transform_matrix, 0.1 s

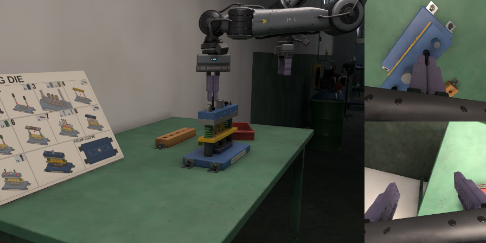R 245 -306 1090, 0 0 -100, 0 100 0, 94. L 597 292 1043, -1 7 -100, 100 6 0, 5. Base. Camera 650 1328 1160, 3 -98 -18, -100 -3 0
right matrix: -1.000 0.000 0.000 0.245 0.000 1.000 -0.001 -0.306 0.000 -0.001 -1.000 1.090; gripper: 0.094
left matrix: -0.062 0.998 -0.006 0.597 0.996 0.062 0.068 0.292 0.069 -0.001 -0.998 1.043; gripper: 0.005
base: 0.000 0.000 0.000

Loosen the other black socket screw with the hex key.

right matrix: -1.000 0.000 0.000 0.245 0.000 1.000 -0.001 -0.306 0.000 -0.001 -1.000 1.091
left matrix: -0.065 0.998 -0.007 0.597 0.996 0.065 0.068 0.293 0.068 -0.002 -0.998 1.041; gripper: 0.021
